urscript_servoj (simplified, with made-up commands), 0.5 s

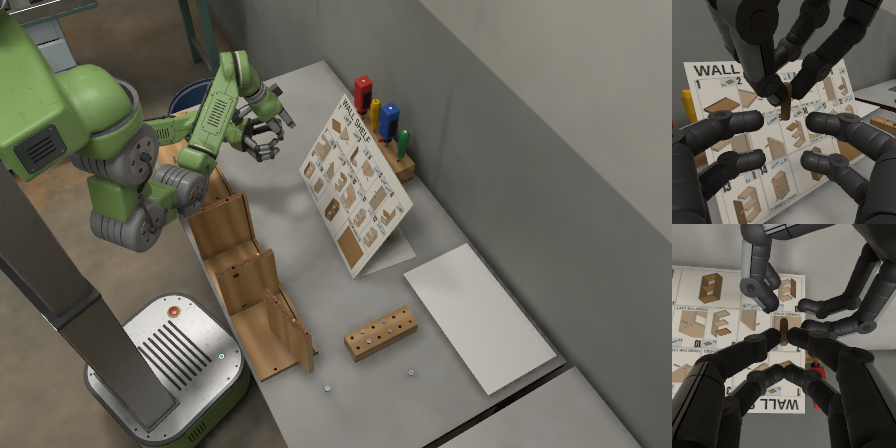R joints -19 -15 64 67 25 -119 -15, 557 -102 273, 39 -14 -91, 34 94 0, 4, tips 18 -9 147, 18 10 147, -18 6 146, -18 -7 146. L joints -13 -16 47 40 123 -58 -10, 546 -98 220, 50 -86 0, -86 -50 0, 31, tips 18 23 131, 18 -23 130, -18 -23 131, -18 22 130. Torso joints 818. Base. Camera -176 -936 1389, 43 38 -82, 66 -75 0
right: servoj([-0.3372, -0.2557, 1.1156, 1.1710, 0.4307, -2.0731, -0.2630])
right: rq_move(248)
right: set_thumb([0.018, -0.009, 0.147])
right: set_index([0.018, 0.010, 0.147])
right: set_middle([-0.018, 0.006, 0.146])
right: set_ring([-0.018, -0.007, 0.146])
left: servoj([-0.2272, -0.2786, 0.8155, 0.6988, 2.1419, -1.0132, -0.1801])
left: rq_move(193)
left: set_thumb([0.018, 0.023, 0.131])
left: set_index([0.018, -0.023, 0.130])
left: set_middle([-0.018, -0.023, 0.131])
left: set_ring([-0.018, 0.022, 0.130])
set_torso([0.818])
set_base([0.000, 0.000, 0.0000])

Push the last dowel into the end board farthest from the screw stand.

right: servoj([-0.3349, -0.2474, 1.1845, 1.1563, 0.4835, -2.1656, -0.2275])
right: rq_move(255)
right: set_thumb([0.018, -0.005, 0.145])
right: set_index([0.018, 0.003, 0.144])
right: set_middle([-0.018, 0.003, 0.144])
right: set_ring([-0.018, -0.004, 0.145])
left: servoj([-0.1372, -0.3908, 0.8612, 0.7694, 2.1212, -1.1098, -0.1159])
set_base([0.000, 0.000, 0.0001])
